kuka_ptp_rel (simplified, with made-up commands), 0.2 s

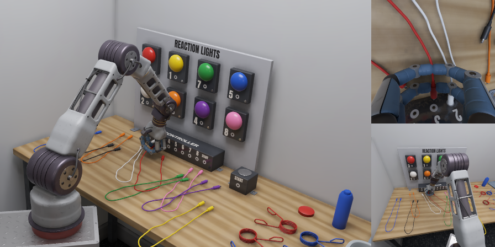R joints 46 38 98 23 44 -101, 776 -377 24, 22 16 -96, 76 59 28, 0, tips 19 -6 129, 18 5 129, -18 11 128, -18 -11 129. Torso joints 301. Base. Camera -925 -73 893, 89 -24 -39, -23 -97 8

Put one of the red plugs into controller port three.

PTP_REL {A1 0.11, A2 1.37, A3 -2.58, A4 -0.42, A5 0.88, A6 1.53}
